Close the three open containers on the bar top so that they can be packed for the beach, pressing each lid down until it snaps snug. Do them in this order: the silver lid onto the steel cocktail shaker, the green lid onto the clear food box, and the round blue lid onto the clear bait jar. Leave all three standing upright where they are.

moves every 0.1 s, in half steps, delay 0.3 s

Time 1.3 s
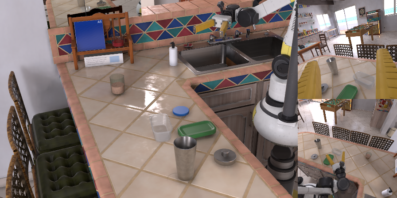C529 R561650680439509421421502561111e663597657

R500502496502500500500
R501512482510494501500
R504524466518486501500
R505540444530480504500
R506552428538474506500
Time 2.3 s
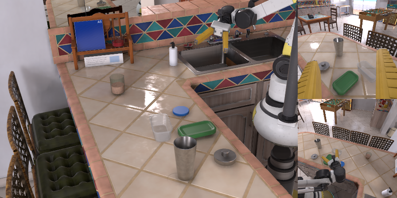C529 R563665658461536415408476532111e670597656

R510566404541458522500
R510566404539456524500
R510566404537456524500
R508564406537454526500
R510564404536450530500
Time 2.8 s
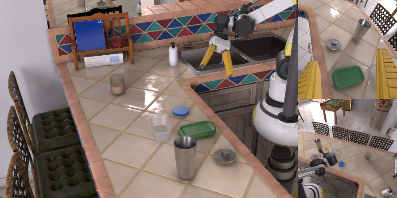C529 R567684630484562423413454481111e673597663

R507564408534448532500
R507564410532446532500
R507560414530444532500
R505556418530444534500
R504552426528442534500
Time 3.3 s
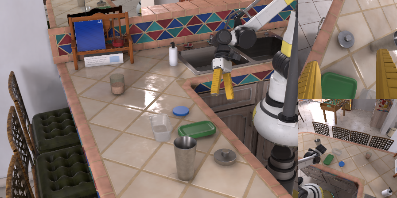C529 R569702605496582443450449430111e662596668

R504550432526442534500
R502546440524442533500
R499540448524442533500
R499538456524440533500
R498532464522442533500
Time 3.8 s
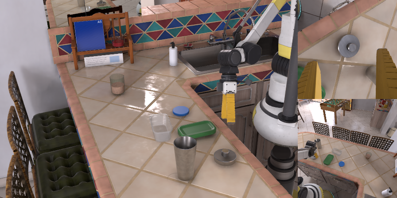C529 R571717585493593463511464407111e646596659

R497526476518446531500
R499518486514454527500
R498512492511464521500
R498508496507476512500
R498504498504488506500
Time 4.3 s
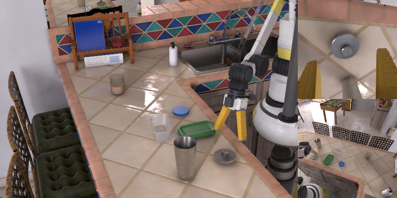C529 R571725577480595474564493424111e641598651

hold
hold
R498500502500486500464
R496500504500470500500
R494500506500456500500
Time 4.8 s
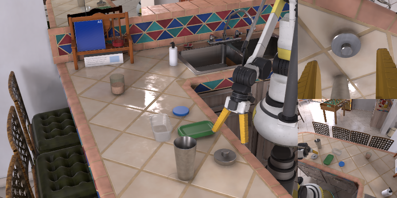C529 R570726576477594475573500432111e640598650

R492500506500450500500
R490504503500448500500
R490510499500444500500
R488518495500446500500
R490524491500446500500
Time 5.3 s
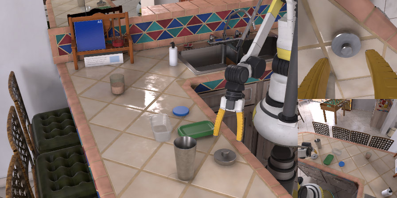C529 R569726577488594468594500466075e637599650

R493536488500448500500
R497546484502454500500
R499546484502472500500
R501536486
R502524492
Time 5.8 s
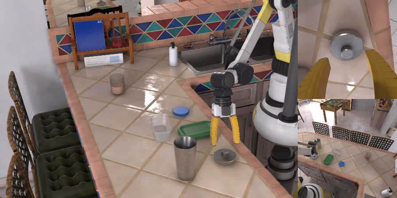C529 R566735574505594466599500516075e624604642

R502516494500500500460
R500506498500500500460
R500500500500500500460
R500500500
R500500500500500500460
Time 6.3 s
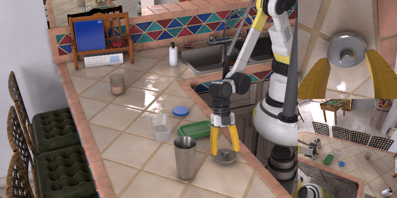C529 R567741572506594467598500520075e619608638

R500500500500500500460
R500500500500500500466
hold
hold
hold
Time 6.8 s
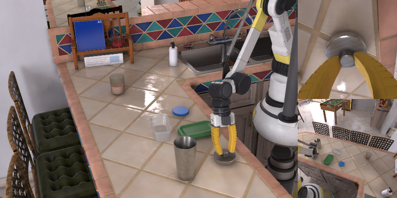C529 R567741572506594467598500520027e619607638

R500486498
R498466498
R496442500
R490424497
R480408493
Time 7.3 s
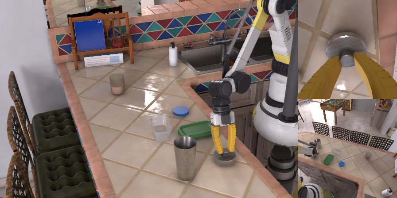C529 R566737572506594467598500520026e622606640

R469400490
R457398487498502500500
R447402483498504500500
R435410476498510500500
R430418470498518500500
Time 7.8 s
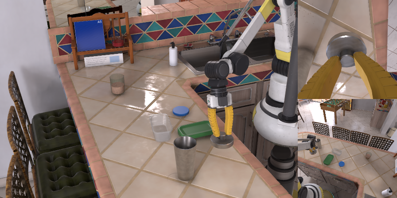C529 R560713570507594467598500520026e631601648

R422428461498528502500
R418438457498536502500
R417452453500542502500
R419466449500546502500
R433486452498542504500
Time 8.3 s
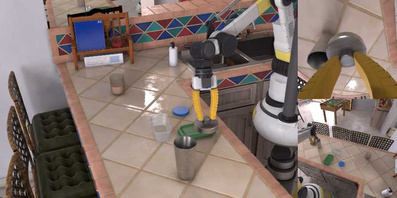C529 R541691560501594467600499500026e627603645

R446502459498534504500
R464514472498522502500
R479520485498512502500
R490514493
R498506498500502500500
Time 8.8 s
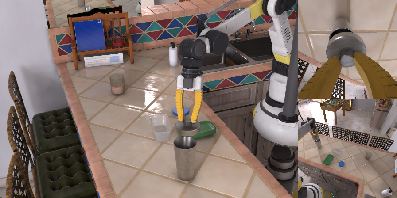C529 R524688549489594468594500467026e618609637

hold
hold
R502516504502500500500
R502534506
R502540504
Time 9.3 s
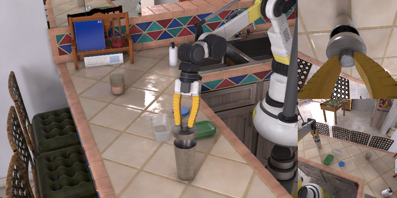C529 R523690548488594468594500465026e617609636

R500534502
R500524500
R500518500
R500514500
R500510500
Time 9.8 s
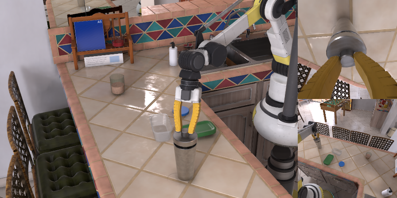C529 R523699549488594469594500465026e616610635

R500510500
R500514500
R498518498502500500500
R498520498
hold
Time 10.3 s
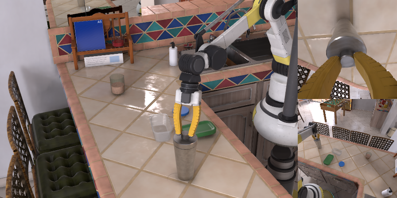C529 R524701549488594469594500465027e615611634

hold
hold
R498508500
R500502500500500500519
R500502500
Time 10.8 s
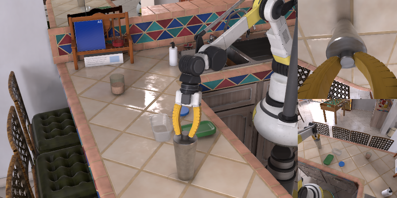C529 R524702549488594469594501465028e615611634

hold
hold
hold
R500502498
hold
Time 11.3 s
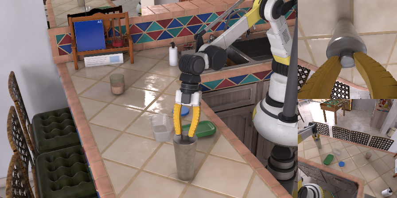C529 R524701549488594469594501465034e615611634

hold
hold
R504482508500500500522
R509466521500502498540
R519466547500510498540
R528478572500520500540
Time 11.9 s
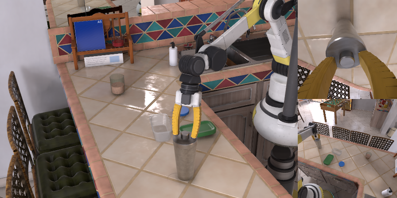C529 R524699550488594469594501465049e616610635

R537494592502528500540
R542508603502532498540
R540522605502532498529
R540530605502530498500
R540536605502530498500
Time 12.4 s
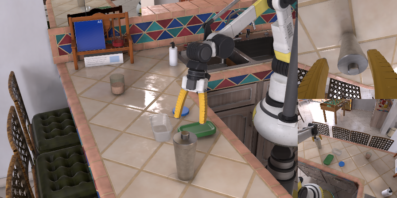C529 R532696570483595472585500447089e629601647

R540542603502530498500
R538546602502530498500
R538548602502530498500
R534550598504532500500
R532556596504534500500
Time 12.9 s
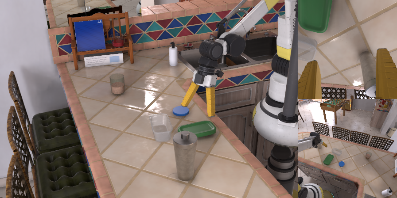C529 R542706599476595478566499425111e643597659

R529556584502536500500
R520552567502536500500
R509540543502532500500
R501526520502524500500
R500514506502514500500
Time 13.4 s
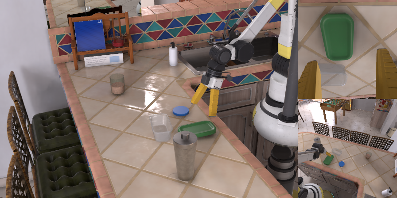C529 R550722624469594488537500407111e647596663

hold
hold
hold
R490524497
R482552495
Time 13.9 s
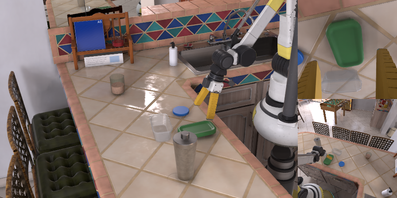C529 R550724625468594491529500404111e645596662

R474572492500500498500
R472580492
R478568495
R484546495
R492526498
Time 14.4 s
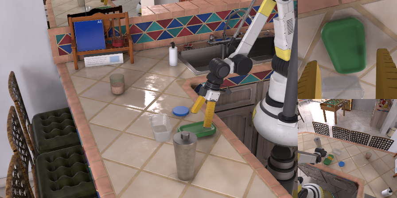C529 R545739624468594491529500404111e626601654

R496516500
R498508500
hold
hold
R500500500500500500460
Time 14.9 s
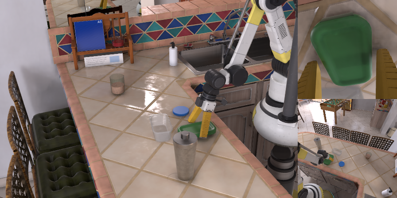C529 R543747623469595491529500404111e617605650

R500500500500500500460
R500500500500500500460
hold
R500500500500500500460
R500500500500500500490
R500500500500500500490
R500500500500500500490
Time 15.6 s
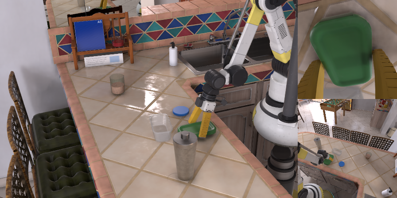C529 R543747623469595491529500404094e617605650

hold
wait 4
R500482500
R500462500
R500438500
R498420500
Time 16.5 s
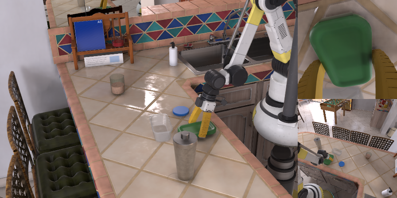C529 R543746623469595491529500404094e618605651

R496404500498498502500
R494392502
R490386501500494502500
R484386501500486502500
R476396501500474502500
